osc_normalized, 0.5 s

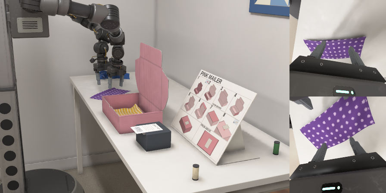R 499 22 847, -6 12 -99, 90 44 0, 73. L 450 122 847, 5 -12 -99, 90 44 0, 73. Base. Camera 87 -2035 1412, 27 92 -29, 96 -28 1

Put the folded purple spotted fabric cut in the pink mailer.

[0.038, 0.075, -0.143, 0.040, 0.038, 0.382, -0.33, -0.011, -0.114, -0.139, -0.048, -0.026, 0.380, -0.33, 0.000, 0.000, 0.000]
